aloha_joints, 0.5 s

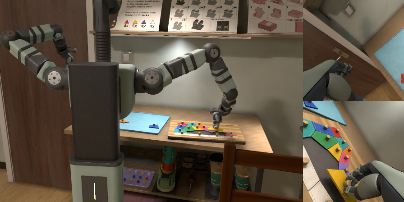R joints 151 55 -61 97 -43 -13 -68, 322 -559 841, 2 2 -100, 99 16 2, 5, tips 12 29 105, 20 49 106, 6 46 105, -9 35 53. L joints 167 58 45 120 72 -12 -34, 440 298 1117, 0 0 -100, -100 0 0, 81, tips 13 10 103, 18 -89 104, 3 -89 105, -11 -90 102. Torso joints 704. Base. Camera -1097 -281 1364, 96 6 -26, 6 -100 2
[2.912, 1.018, 0.784, 2.099, 1.253, -0.213, -0.596, 1.00, 0.013, 0.010, 0.103, 0.018, -0.089, 0.104, 0.003, -0.089, 0.105, -0.011, -0.090, 0.102, 2.641, 0.961, -1.061, 1.693, -0.758, -0.233, -1.187, 0.07, 0.012, 0.029, 0.105, 0.020, 0.049, 0.106, 0.006, 0.046, 0.105, -0.009, 0.035, 0.053, 0.704, 0.000, 0.000, 0.000]

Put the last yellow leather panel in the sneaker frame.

[2.912, 1.018, 0.784, 2.100, 1.253, -0.212, -0.596, 1.00, 0.013, 0.010, 0.103, 0.018, -0.089, 0.104, 0.003, -0.089, 0.105, -0.011, -0.090, 0.102, 2.609, 1.026, -1.038, 1.630, -0.757, -0.248, -1.209, 0.00, 0.013, 0.033, 0.104, 0.020, 0.045, 0.105, 0.005, 0.046, 0.105, -0.009, 0.035, 0.053, 0.704, 0.000, 0.000, 0.000]
